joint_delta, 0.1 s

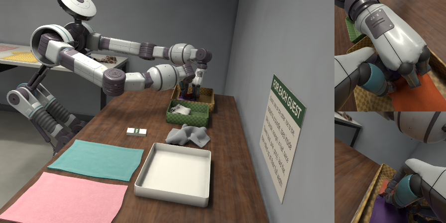R joints 109 25 -69 69 116 -62 -59, 864 65 848, 0 33 -94, 0 94 33, 0, tips 21 47 154, 30 65 154, 5 63 155. L joints 119 13 -71 45 87 -89 -59, 944 61 850, 0 35 -94, 1 94 35, 0, tips 22 -45 154, 30 -64 155, 6 -64 155. Torso joints 291. Base. Camera 994 -1915 1402, -11 94 -33, 99 14 9

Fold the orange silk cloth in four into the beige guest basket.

R496508503503500497496500t502517494i499491496m501493497 L498491501494496503502500t501481494i499513495m500506497
